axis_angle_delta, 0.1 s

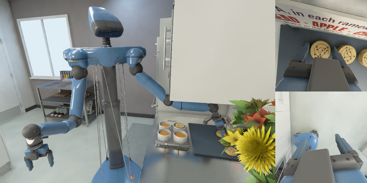R 474 -426 45, 0 0 -100, 0 -100 0, 94. L 468 790 32, 18 36 -91, 89 -46 0, 78. Base. Camera 1199 -26 663, -93 21 -30, 23 97 -2

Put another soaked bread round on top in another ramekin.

right position: 0.0 0.0 0.0
left position: 0.0 -0.1 -0.1; rotation: 0.44 -0.89 -0.09 0.4; gripper: 6.0
